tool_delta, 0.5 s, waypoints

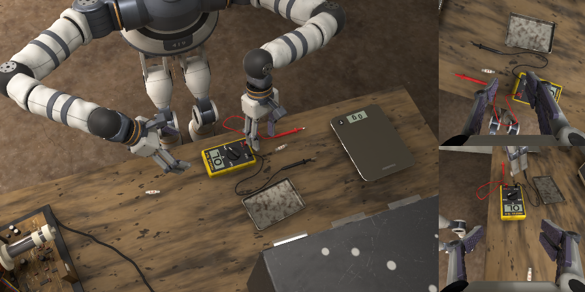R -93 973 479, 66 75 9, 24 -10 -97, 104. L 126 982 525, 12 94 -31, -79 -10 -61, 54. Camera 1085, 1 89 45, 100 -1 0

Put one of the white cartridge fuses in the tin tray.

R440482418487498500500 L514426547487538517500
